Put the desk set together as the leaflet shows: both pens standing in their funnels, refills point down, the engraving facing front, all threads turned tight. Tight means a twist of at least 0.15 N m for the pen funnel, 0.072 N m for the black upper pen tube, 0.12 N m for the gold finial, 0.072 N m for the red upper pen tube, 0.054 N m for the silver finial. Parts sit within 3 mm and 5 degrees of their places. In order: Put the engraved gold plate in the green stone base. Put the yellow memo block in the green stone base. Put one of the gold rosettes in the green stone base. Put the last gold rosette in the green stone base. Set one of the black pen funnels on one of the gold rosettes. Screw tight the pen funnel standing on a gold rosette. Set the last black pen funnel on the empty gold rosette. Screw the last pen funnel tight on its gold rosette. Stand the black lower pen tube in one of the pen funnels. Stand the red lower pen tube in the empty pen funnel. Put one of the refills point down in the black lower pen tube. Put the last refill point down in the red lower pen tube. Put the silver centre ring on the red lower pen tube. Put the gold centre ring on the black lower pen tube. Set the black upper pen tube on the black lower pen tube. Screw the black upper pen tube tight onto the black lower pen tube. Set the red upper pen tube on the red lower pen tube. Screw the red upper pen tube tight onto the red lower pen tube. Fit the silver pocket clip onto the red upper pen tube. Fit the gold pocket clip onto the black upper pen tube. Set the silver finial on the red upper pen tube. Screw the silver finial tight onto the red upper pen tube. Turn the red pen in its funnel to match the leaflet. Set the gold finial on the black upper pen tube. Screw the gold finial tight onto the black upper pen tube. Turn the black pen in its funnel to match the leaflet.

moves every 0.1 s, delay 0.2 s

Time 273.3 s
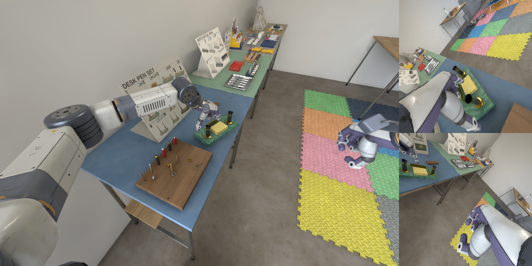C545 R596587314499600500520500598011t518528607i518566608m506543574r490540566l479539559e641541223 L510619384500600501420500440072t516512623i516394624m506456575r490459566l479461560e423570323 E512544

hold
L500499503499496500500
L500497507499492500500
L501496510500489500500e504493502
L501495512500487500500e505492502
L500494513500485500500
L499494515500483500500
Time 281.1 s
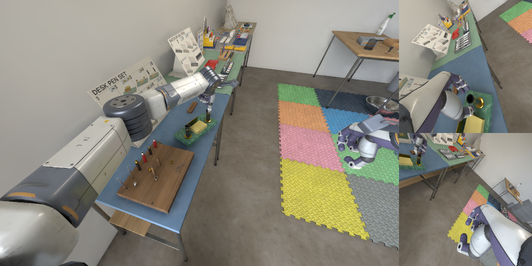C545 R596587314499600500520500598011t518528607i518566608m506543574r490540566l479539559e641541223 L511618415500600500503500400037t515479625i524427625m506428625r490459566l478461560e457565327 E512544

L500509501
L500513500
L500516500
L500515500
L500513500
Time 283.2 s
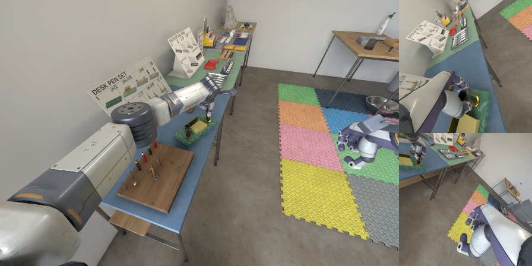C545 R596587314499600500520500598011t518528607i518566608m506543574r490540566l479539559e641541223 L511627415499600499503499400015t516467623i524438624m506437625r490460562l479461555e460570326 E512544

Lt500489497r500499497l500500498
Lt501483494i499509497m499510496l500499498
L500500500500501500500t501480493i499510497m499511496r500499498
L500500500500505500500t501479492i499511496m499512495r500499498l500499499
L500499500500512500500i498510497l500499499
L499499500500518500500t501476490i498512496m500512494r500499499
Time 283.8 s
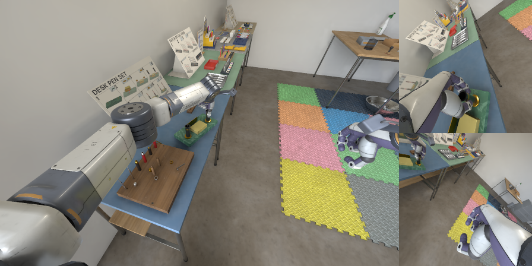C545 R596587314499600500520500598011t518528607i518566608m506543574r490540566l479539559e641541223 L511627415499600500502500400015t516467624i524438625m506437625r490459558l479460552e460570326 E512544

L499499500500520499500t501473489i497513496m500514494r499499499l500499499
L500499500500515499500t500470486i498515494m500515493
L500499500500507500500t499470487r500499499
Lt498474489i498514495m500512494
Lt498471487i497514495m500514494
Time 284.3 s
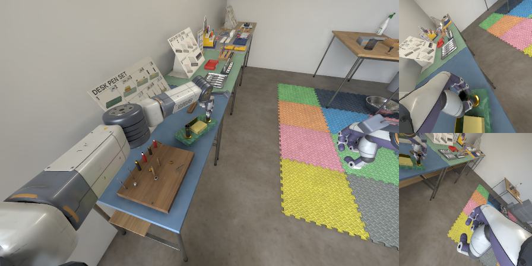C545 R596587314499600500520500598011t518528607i518566608m506543574r490540566l479539559e641541223 L511627415500600499474499403013t519466624i524438625m505439625r490458556l478458551e454571326 E512544

hold
L500499500500504500500t497471487
L500499500500510500500m500514493
L500499500500513499500
L500499500500514499500e497498501
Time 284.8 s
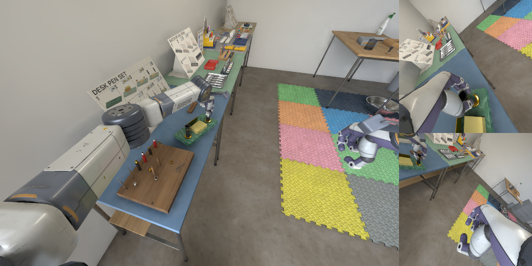C545 R596587314499600500520500598011t518528607i518566608m506543574r490540566l479539559e641541223 L511627415499600499470499405012t518466624i524439625m505439625r490457556l478458551e453572326 E512544

L501499500500512500500
L501499500t495472487i497515494
hold
hold
L501499500500505500500t493472487
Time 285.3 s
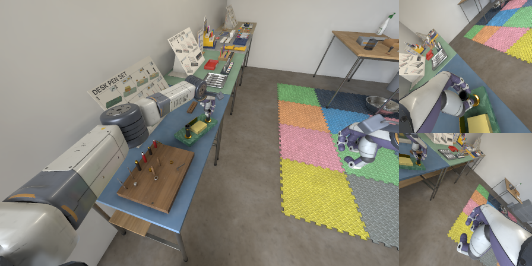C545 R596587314499600500520500598011t518528607i518566608m506543574r490540566l479539559e641541223 L511627415499600500453499412011t520465623i524438625m504440624r490457556l478458551e453571326 E512544

L501499500500509500500
L501499500500507500500t492472487
hold
Lt491472487m502512494
hold
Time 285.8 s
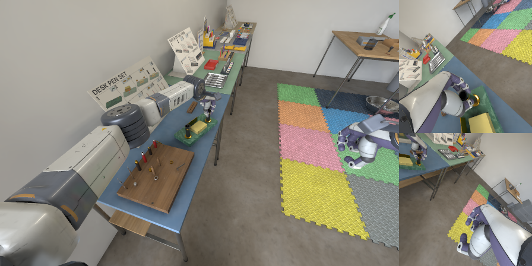C545 R596587314499600500520500598011t518528607i518566608m506543574r490540566l479539559e641541223 L511627415499600500446499416011t520465624i524438625m504440624r490457556l478458551e454572326 E512544

Lt495479492i498512496m501509496
Lt497492498i499504499m500503499
Lt500501500i500499500m499499500
Lt500503500i500497500m499497500
Lt500504500i500495500m499495500
Lt497511500i500489500m500488500r500502504l500501504
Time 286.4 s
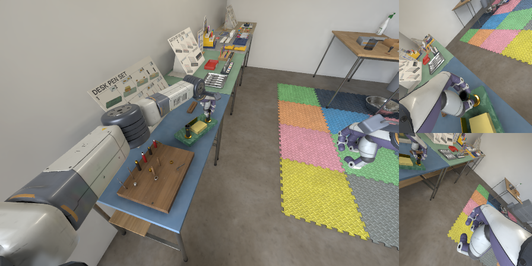C545 R596587314499600500520500598011t518528607i518566608m506543574r490540566l479539559e641541223 L511627415499600500446499416014t520467624i524437625m504439625r490457556l478458551e454572326 E512544

Lt496511500i500493500m501487500r500501504l500501503
Lt496508500m502492500r500502507l501502506
Lm502498500l500500503
Lt499500500m502502500r500500504l500500503
Lt499500500r500500502l500500502
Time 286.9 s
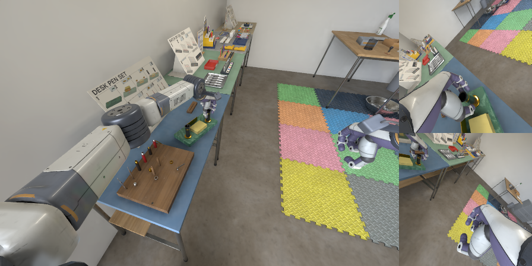C545 R596587314499600500520500598011t518528607i518566608m506543574r490540566l479539559e641541223 L511627415499600500446499416037t517479624i524428625m505426625r490459560l478460554e454572326 E512544

Lr500500502
hold
Lr500500502l501500501
hold
L500499500
L500492500l500501501
L500485500
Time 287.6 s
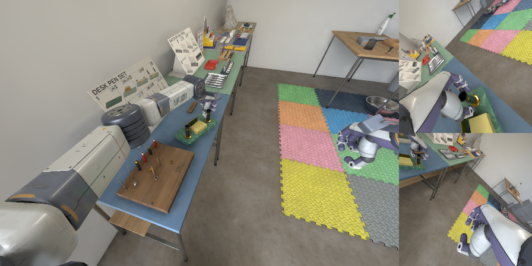C545 R596587314499600500520500598011t518528607i518566608m506543574r490540566l479539559e641541223 L511627415499600500446499416036t515479624i524428625m507428625r490459566l479460559e454572326 E512544

L500481500
L500482499
L500489499
hold
hold
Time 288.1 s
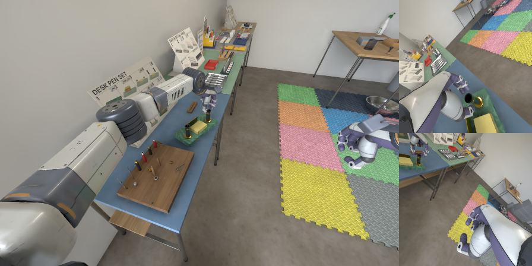C545 R596587314499600500520500598011t518528607i518566608m506543574r490540566l479539559e641541223 L511619415499600500446499416036t515479624i524428625m507428625r490459566l479461560e452568327 E512544

hold
Lt500503501i499495502m499504498
Lt500513502i497484502m499516488
Lt500525501i494474501m499528467
Lt500528498i493473497m500523458
Lt500521497i494482496m501512464
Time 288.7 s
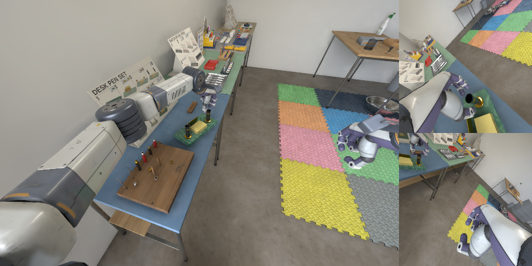C545 R596587314499600500520500598011t518528607i518566608m506543574r490540566l479539559e641541223 L511619415499600500446499416044t515486626i522418627m506438618r490459566l479461560e452568327 E512544

Lm501502480
hold
hold
L495494495500498500500t500495501i499506501
L489490488500495500500t500485501i500512501
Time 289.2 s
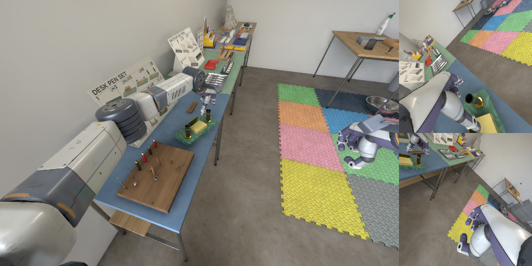C545 R596587314499600500520500598011t518528607i518566608m506543574r490540566l479539559e641541223 L511619415499600500446499416070t515512623i515397625m506457575r490459566l479461560e452568327 E512544

L483491484500491500500t500485500i500511500
L482497481500489500500t500488496
L479500478500485500500t500490491i500507490
L476502474500483500500t501488483i501512482e462498494
L472502469499482500500i501511483e462498492
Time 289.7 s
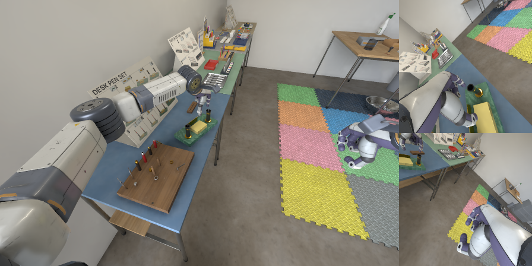C545 R596587314499600500520500598011t518528607i518566608m506543574r490540566l479539559e641541223 L503616406499600500462500408044t515493621i515412624m506457575r490459566l479461560e433568326 E512544

L468503465499481500500t501489490i501509490e459499488
L466504464499481500500t501490497i501510498e462500487
L466503464499482500500t501488499i501511500e465501486
L466503463499481500500t500497499i501503499m500500499r500500499l500500499e467501485
L466503463499481500500t499501500i500504500m500500499r500501500l501500500e470500485
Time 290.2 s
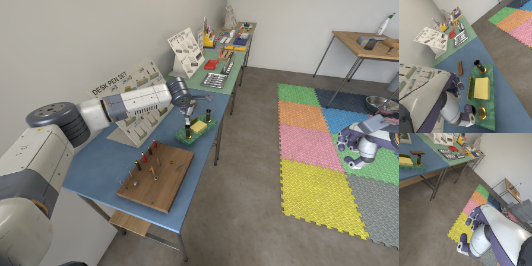C545 R596587314499600500520500598011t518528607i518566608m506543574r490540566l479539559e641541223 L486618387500600500495500400018t517476606i517431608m506457575r490459566l479461560e412568320 E512544

L466503463499482501500t499501500i500503499
L466503464499482501500t500496499i502511497m500500498r500500498l500499498
L465504463499481500500t501496500i500501500m500500501r499500500l500499500
L466504464499481500500t501497499i500502500m500500501
L466503464499481501500t501499501i499496502r500500501l500500501
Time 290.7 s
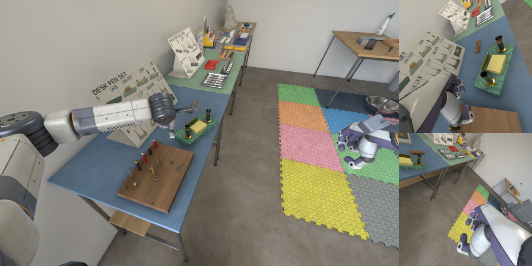C545 R596587314499600500520500598011t518528607i518566608m506543574r490540566l479539559e641541223 L467619367500600501530501404010t517473606i519439606m506457573r490460565l479461558e397568311 E512544

L466503464499482501500e480498483
L466503464499482501500e479496482
L467503465498482500500
L471504469498484500500
L476503474499486501500
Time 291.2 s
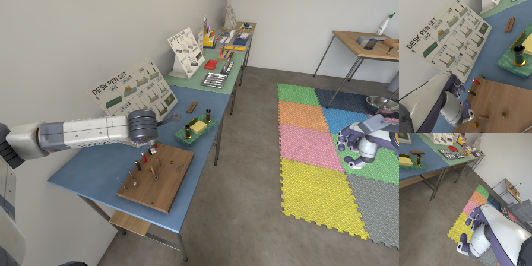C545 R596587314499600500520500598011t518528607i518566608m506543574r490540566l479539559e641541223 L449620347500600501560501420011t518472607i518435608m506457574r490460566l479460559e385568301 E512544

L483502481499490501500
L488502487499494500500
L494501494499497500500
L498500498
hold
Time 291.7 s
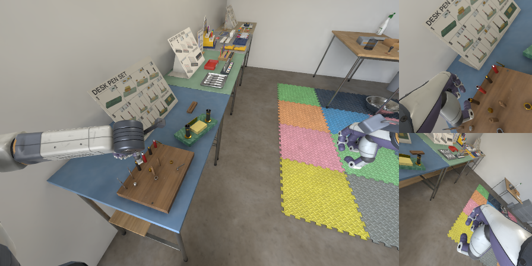C545 R596587314499600500520500598011t518528607i518566608m506543574r490540566l479539559e641541223 L441621338500600500572500431011t518472607i518435608m506457574r490460566l479460559e380568295 E512544

hold
hold
L500506500
L500513499500499500500
L500517499
L500516500
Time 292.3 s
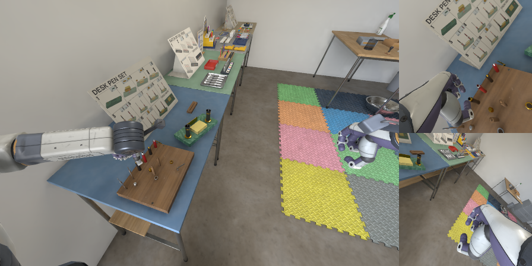C545 R596587314499600500520500598011t518528607i518566608m506543574r490540566l479539559e641541223 L441624338500600500573500431011t518472607i518435608m506457574r490460566l479460559e381569295 E512544

L500514500
L500512500
L500507500
hold
hold
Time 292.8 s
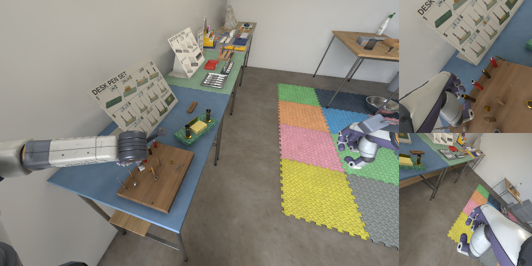C545 R596587314499600500520500598011t518528607i518566608m506543574r490540566l479539559e641541223 L441631338500600500573500431011t518472607i518435608m506457574r490460566l479460559e381571295 E512544

L500500500t500495500i501505500
hold
hold
Li500505500
Lt500499500i500505500
Lt500498500i500505500
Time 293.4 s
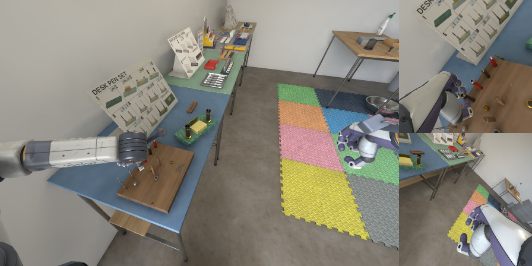C545 R596587314499600500520500598011t518528607i518566608m506543574r490540566l479539559e641541223 L441631338500600500573500431004t518467607i519440608m506457574r490460566l479460559e381572295 E512544

Lt500501499i500501499
Lt500498498i500502498m500500499r500500499l500500499
Lt501496497i501504497m500500497r500500497l500500497
Ll501500497
Lt500495498i501505498m500500497r500500497
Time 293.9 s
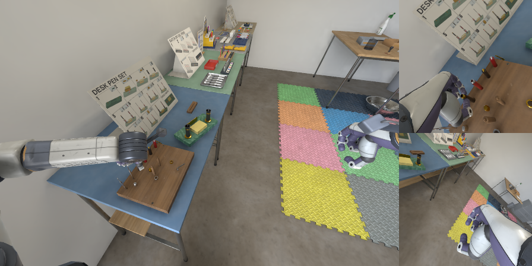C545 R596587314499600500520500598011t518528607i518566608m506543574r490540566l479539559e641541223 L441631338500600500573500431002t518466606i518443607m506457573r490460565l478460558e381572295 E512544

Li501506498m500500497r500500497l501499498
Lt500497499i501504499m500500497l500500498
Lt500499500i500503499m500500497r500500497l500500498
Lm500500497r500499498l500499498
L500498500m500499498l500499499
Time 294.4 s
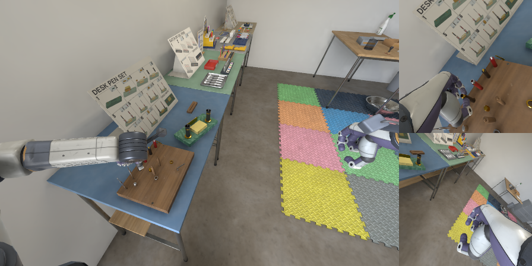C545 R596587314499600500520500598011t518528607i518566608m506543574r490540566l479539559e641541223 L441631338500600500573500431001t518466606i519443608m506457568r490460561l479460555e381572295 E512544

L500488500t500498499
L501476501e499488502
L503464503
L507457508500501500500
L515462517500503500500r499499500
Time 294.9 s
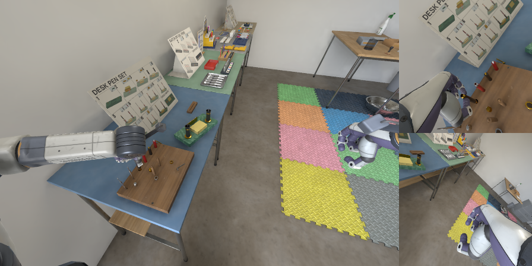C545 R596587314499600500520500598011t518528607i518566608m506543574r490540566l479539559e641541223 L441621338500600500573500431002t518466606i518443608m506456566r490459559l479459553e381568296 E512544

L523471526500506500500t500497499i501504498r499499499
L530483533500510500500t500497498m500500499l500500499
L535492538500513500500t500496498i501505497r500499498e528497526
L536497540500514500500t500495498m500500498e528498524
L537499540500513500500i501506497r500499498l500499499e529498523
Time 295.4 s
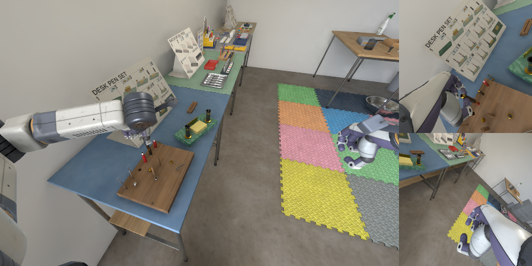C545 R596587314499600500520500598011t518528607i518566608m506543574r490540566l479539559e641541223 L454608353500600500562500422002t518466606i519443608m506456566r490458558l478459553e391565307 E512544

L537500541500512500500t500494498i501507497m500499498l500499499
L537500541501512500500l500499499
L537500541501512500500i501507496
L537500541501512499500r500499499
L537500541501512499500e535498515
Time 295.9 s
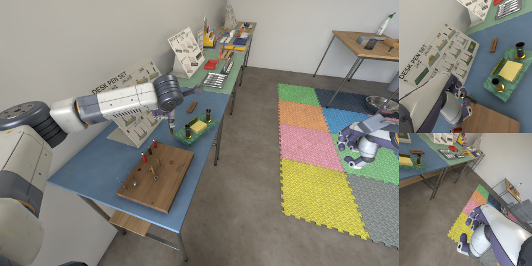C545 R596587314500600500520500598011t518528607i518566608m506543574r490540566l479539559e641541223 L472607373499600499545499410002t517466606i518443608m506455563r490457557l478458552e405564317 E512544

L537500541501512500500e537495514
L537500541501512500500
L537500541501512499500
L537499541502512499500
L535500539502512500500
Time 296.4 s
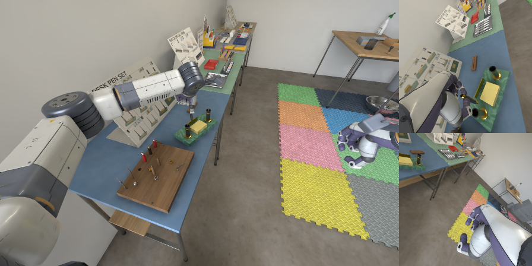C545 R596587314500600500520500598011t518528607i518566608m506543574r490540566l479539559e641541223 L494607397499600498521498402002t517466606i518443608m506455563r490457556l478458551e430563326 E512544

L531501535501510500500
L526501529501508500500
L520501522501506499500
L512500515502504499500
L505500508
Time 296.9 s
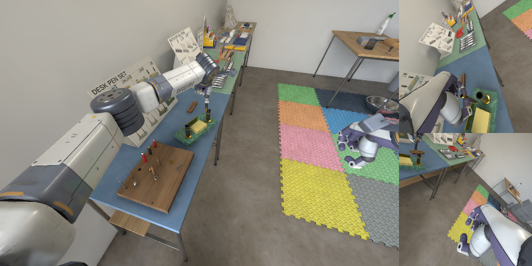C545 R596587314499600500520500598011t518528607i518566608m506543574r490540566l479539559e641541223 L509606414499600498504498400002t517466606i518443608m506455563r490457556l478458551e455561328 E512544

L501500503501501500500
Lt501497499i501504497
Lt501498499m500501501r500501501l501501501
Lm500501502r500501502
Li501504498m500501503l501501502
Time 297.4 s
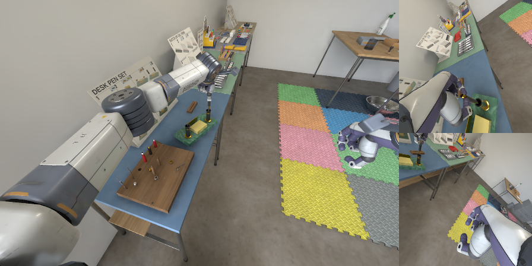C545 R596587314499600500520500598011t518528607i518566608m506543574r490540566l479539559e641541223 L511606416500600500502500400002t518466606i518443608m506455563r490457556l478458551e458561327 E512544

Lr500501502
hold
hold
L500505500504500502500
L500510500508500504500e491504501
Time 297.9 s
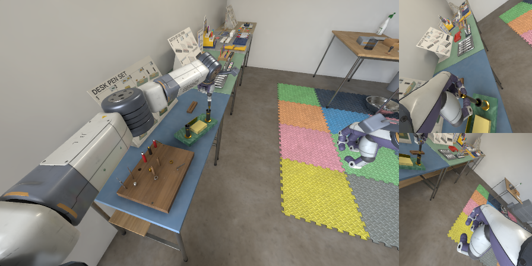C545 R596587314499600500520500598011t518528607i518566608m506543574r490540566l479539559e641541223 L511606416500600500502500400002t518466606i519443608m506456566r490458559l479459553e458561327 E512544

L500513500t500497499
L499513500
L500515500i501505497m500500499r500500499
L500517500
L500518500r500499499l500500499
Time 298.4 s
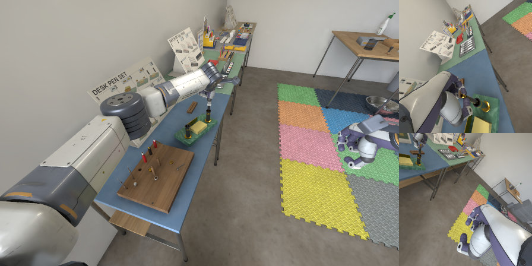C545 R596587314499600500520500598011t518528607i518566608m506543574r490540566l479539559e641541223 L511613416496600507502507400002t518466606i519443608m506456566r490458559l479459553e456565327 E512544

L500517500t500496499
L500512500m500500499r500499499
L500509499
hold
L500501500
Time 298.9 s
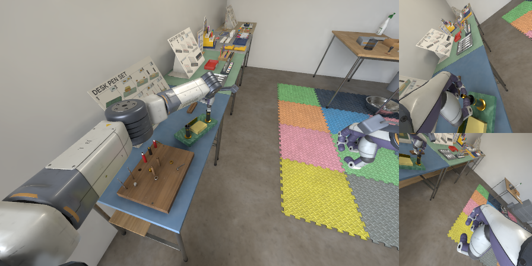C545 R596587314499600500520500598011t518528607i518566608m506543574r490540566l479539559e641541223 L511621416496600507502507400002t518466607i519443608m506456565r490457558l478459552e457569327 E512544

hold
hold
hold
Lt500497499i500504498
Lt500499499i500501499
Lt500501500i500499500
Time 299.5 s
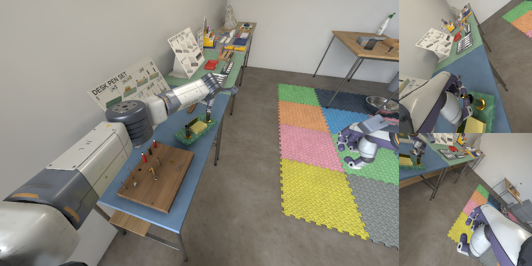C545 R596587314499600500520500598011t518528607i518566608m506543574r490540566l479539559e641541223 L511621416496600507502507400002t518466607i519443608m506456564r490457558l478459552e457569327 E512544

Lt500504500i500497500
Lt500506502i500495500
Lt500508501i499491499m500501504r500502503l500501502
Lt500502500i499494500m500500506r500502504l501502503
Lm500501507r500501503l500501505
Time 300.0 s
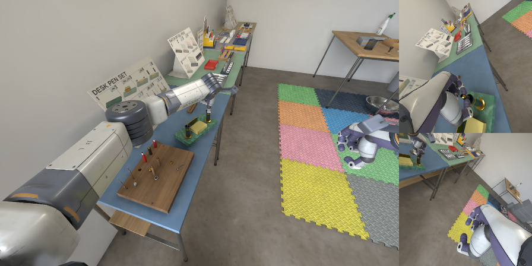C545 R596587314499600500520500598011t518528607i518566608m506543574r490540566l479539559e641541223 L511621416496600507502507400008t518471607i519439608m506456564r490457558l478459552e457569327 E512544

Lm500500506r500500502
Lr500500502l500500503
hold
Lr500500502l501500502
Lm500500501r500500502
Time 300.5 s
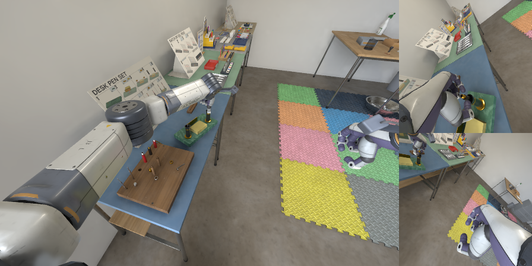C545 R596587314499600500520500598011t518528607i518566608m506543574r490540566l479539559e641541223 L511621416496600507502507400011t518472607i518434608m506457573r490459563l478461558e457569327 E512544

L500498500
L500489500r500500502
L499479498500499500500
L492479491500496500500
L483484482500494500500e468491503
L472494473499490500500r500501501
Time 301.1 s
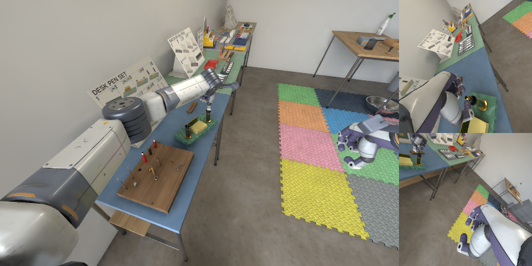C545 R596587314499600500520500598011t518528607i518566608m506543574r490540566l479539559e641541223 L510616415496600507503507400011t518472607i518434608m506457574r490459565l479461559e456567327 E512544

L465502466498487499500
L464506464498487499500
L463506463498486499500
L463506463498486499500e462502492
L463506463498486500500e463501490
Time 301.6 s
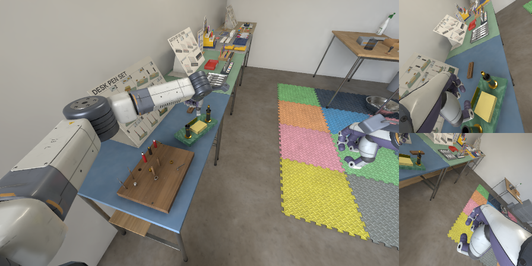C545 R596587314499600500520500598011t518528607i518566608m506543574r490540566l479539559e641541223 L492614397496600505526506404011t518472607i518434608m506457574r490460567l479461559e430567326 E512544

L463506463498486500500e466502489
L463507463498486499500
L463507464498486499500
L463507464498486500500
L463506463498486500500
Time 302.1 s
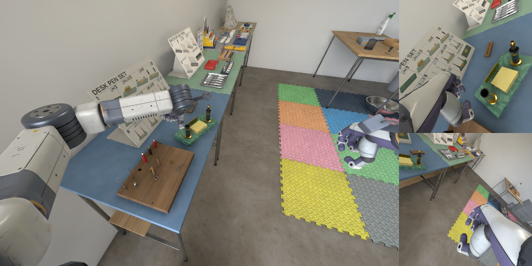C545 R596587314499600500520500598011t518528607i518566608m506543574r490540566l479539559e641541223 L473617377497600503550504414011t518472607i518434608m506457574r490460567l479461559e411568319 E512544

L463506463498487499500e469501481
L463506463499487499500e470499480
L465506464499486499500
L470506469498488499500
L474504475498490499500
